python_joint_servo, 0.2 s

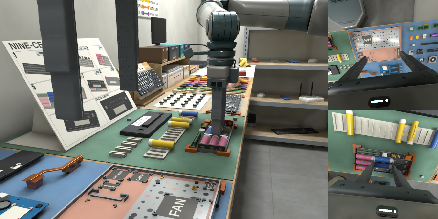R joints 96 11 -100 117 -89 79 108, 441 41 34, 0 0 -100, -4 -100 0, 65. L joints -26 123 24 100 118 -80 22, 530 496 214, 0 0 -100, 0 100 0, 128. Torso joints 601. Base. Camera 376 781 277, 27 -93 -26, -96 -28 -1
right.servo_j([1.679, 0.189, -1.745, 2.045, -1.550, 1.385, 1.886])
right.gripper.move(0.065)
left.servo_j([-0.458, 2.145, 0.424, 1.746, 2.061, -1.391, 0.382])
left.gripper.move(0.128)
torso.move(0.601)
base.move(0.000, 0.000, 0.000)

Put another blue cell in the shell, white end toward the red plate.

right.servo_j([1.679, 0.190, -1.745, 2.044, -1.549, 1.386, 1.875])
right.gripper.move(0.080)
